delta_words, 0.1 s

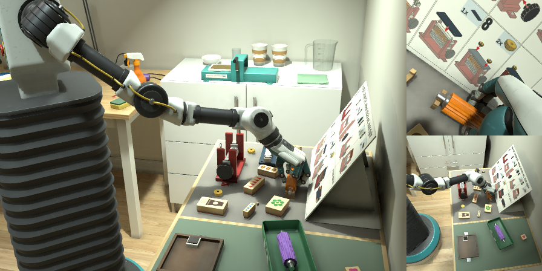R 237 701 1183, 0 100 0, 97 0 -25, 26, tips 15 28 124, 24 69 125, 6 69 125, -10 40 59, -21 39 53. Base. Camera 728, -2 42 91, 100 4 0

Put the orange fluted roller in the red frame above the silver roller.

R right 1 up 22 tipaway 0 close 15t502520494i499489497m500490497r500501499l500500499 B500500500
